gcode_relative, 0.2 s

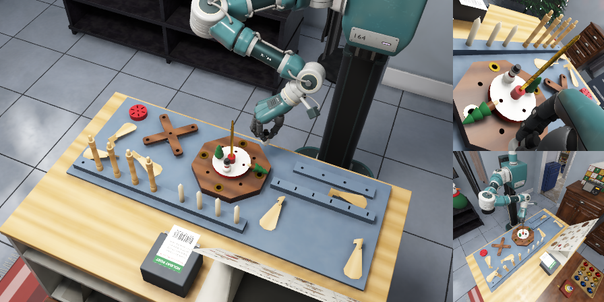R 409 -180 916, 2 -2 -100, 55 -83 3, 6, tips 15 34 124, 23 53 125, 6 58 126, -10 41 57, -22 41 51. Base. Camera 1282 65 1948, -58 -25 -78, -40 92 1

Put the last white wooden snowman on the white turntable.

G91 G1 X24.6 Y-40.1 Z8.0 A-0.2 B0.2 C-9.4 S0.0
